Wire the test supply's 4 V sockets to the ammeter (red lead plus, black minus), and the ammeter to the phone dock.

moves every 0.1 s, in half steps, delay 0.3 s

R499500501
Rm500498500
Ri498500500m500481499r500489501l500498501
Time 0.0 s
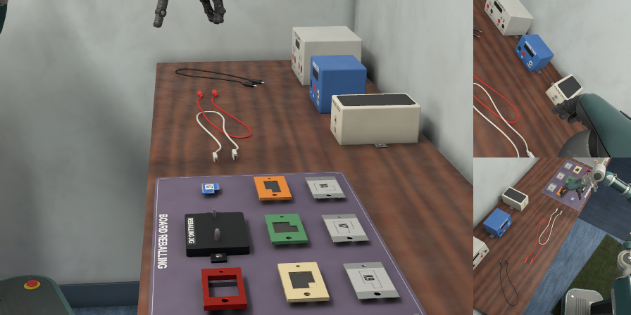C520 R479562613500600501588499547096t515488623i521606624m504606625r487607622l472604602e380536586

R497502503i496500500m500456485r500458494l502476507
Ri495500500m502445462r502436467l506446496
Rm502458456r503449447l507439468
Ri498500500m502482468r502476456l504462454
Rl502488463
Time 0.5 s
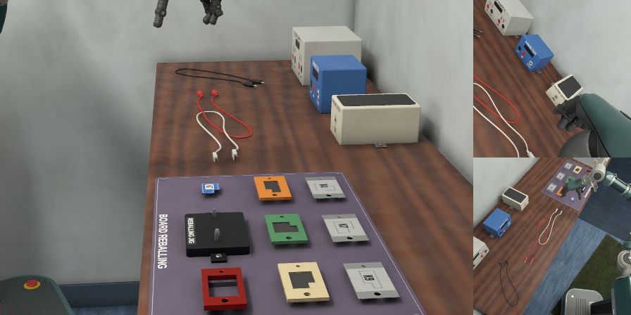C520 R479562613500600501588499547081t515488623i517606624m504562610r488563614l474578609e380536586

Rm500499494l500500483
Ri500499500m500500496r500501495l501500494
R499498501t500506501i500494501
R499494501t500511501i500489501m500500498
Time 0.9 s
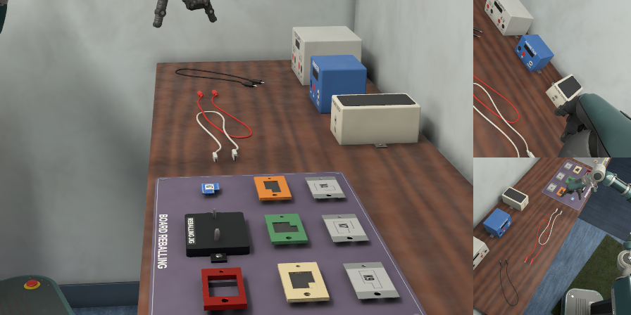C520 R479562613500600501588499547072t515488623i516605624m506544577r490539570l478539561e380536586

R497494503t500512501i499485498
Rt500511499i499486492
Rt500511494i500487485
Rt500513485i501489485
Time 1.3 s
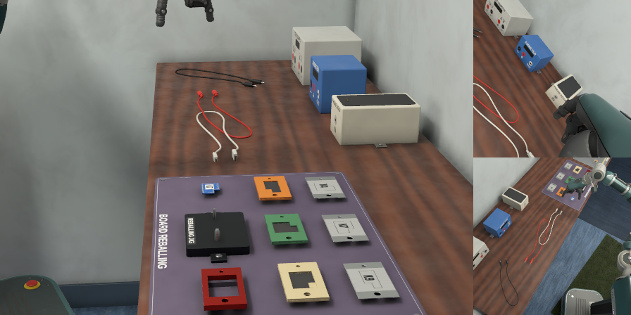C520 R479561613500600501588499547053t515499624i515590624m506544574r490540566l479539559e381536586

Rt501511484i502490491
Rt501508488i502490497
Rt501510495i501490500
R497502503t501510498i501495500
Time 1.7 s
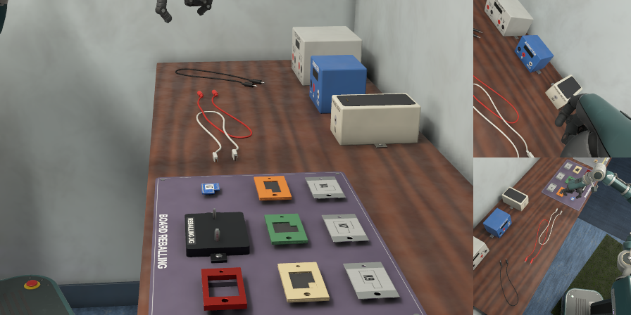C520 R479561613500600501588499547030t516515610i516575608m506544574r490540566l479539559e381536586

Rt501512499i500495499
Rt500501499i501496498r500500499
Rt500509496i502486493m500500497r500500497l500501498
Rt500497500i500498500m500500501r500499500l500501500
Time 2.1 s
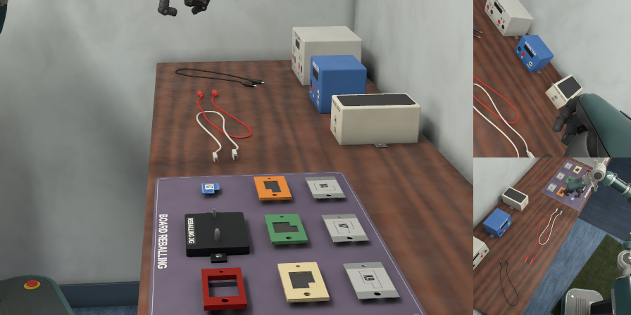C520 R479561613500600501588499547016t517525607i517568608m506544574r490540566l479539559e380536586

Rt500501501m500500501r500500501l500500501
Rt500500502i499504504
R500504503t501510497i502491497m500500498r500501499l500500499
R503508506497502500500t501501500i500501500m501500500r501500500l501500500
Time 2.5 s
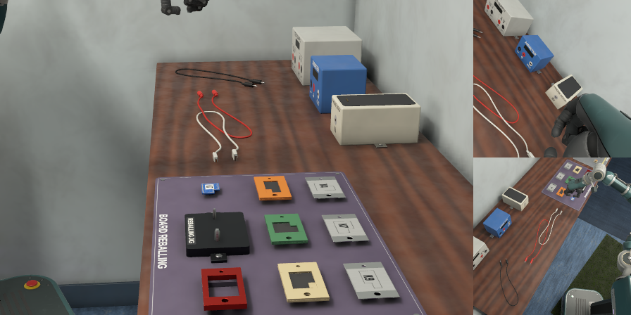C520 R479561613500600501588499547011t517527606i518563607m506543574r490540566l479539559e380536586

R507516507494502500500t500499501m500500501r500499500
R512524511494502500500r500500501l500500501
R518532514493504501500e521512503
R522538518490504498500e524516503
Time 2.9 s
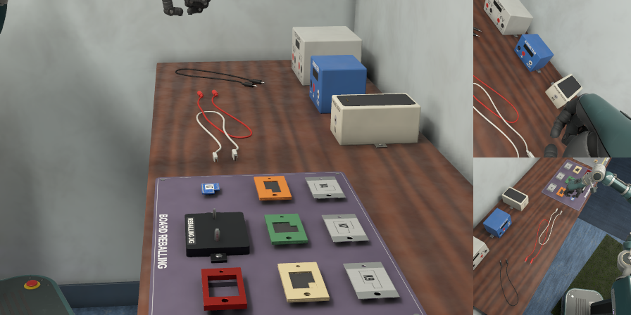C520 R480562614500600499589500546007t518531606i518562607m507543574r491540566l479539559e381536586

R527544521489504497500e528514504
R533546522488506495500e525512504
R537550526486506491500e529514506
R542550529487504485500e534516507
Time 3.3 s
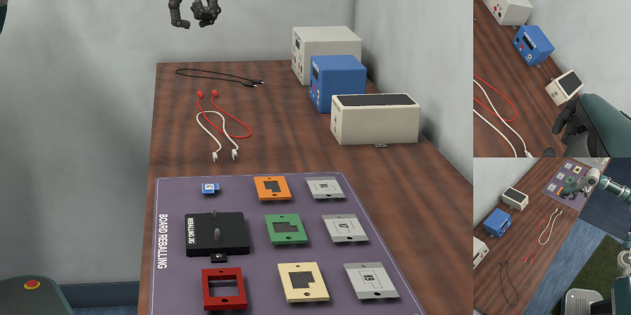C520 R486571617501600492590502543009t517530607i518564607m506543575r490540566l478539560e385538587

R543554536487500485500e535516509
R544554546487496482500e535520509
R544556557488494478500
R543552572491490475500
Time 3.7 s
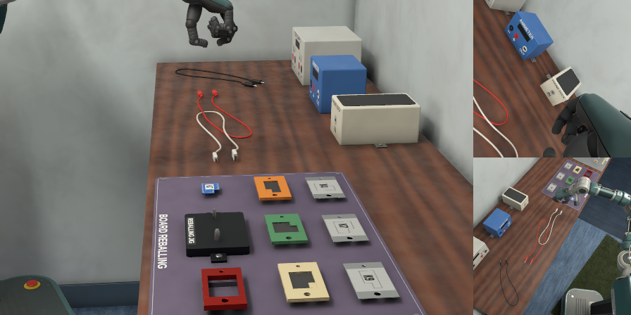C520 R494580622509598483591499541009t517530607i518564607m506543575r490540566l478539560e392541588

R535554587491484475500
R527554602496478474500
R518554618498470474500
R503554635501464475500
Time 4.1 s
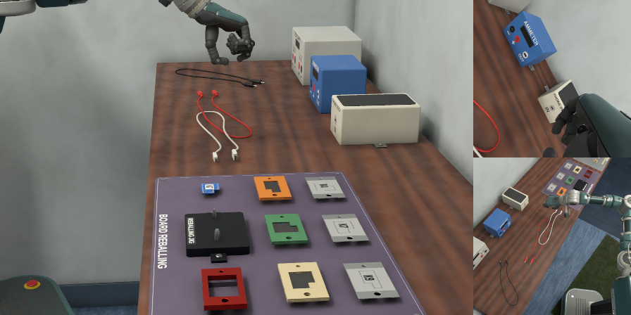C520 R504592637526594478587487548009t517530607i518564607m506543575r490540566l478539560e401545591

R484554649505458476500
R463554660511452479500
R466540636512450478500
R489518583510452475500e519512512
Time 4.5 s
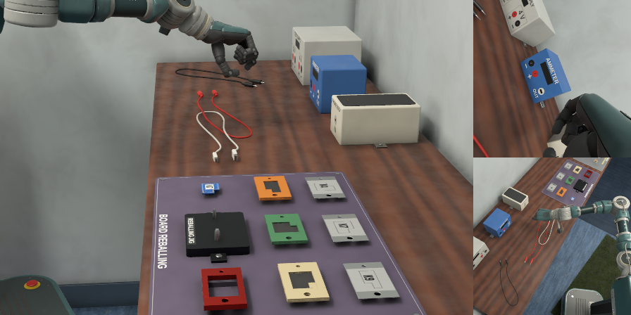C520 R507603666547587488568473568009t517530607i518564607m506543575r490540566l478539560e410552596

R508506539507454472500e511502506
R507506523504452475500
R492518521501448477500
R496520517497448476500
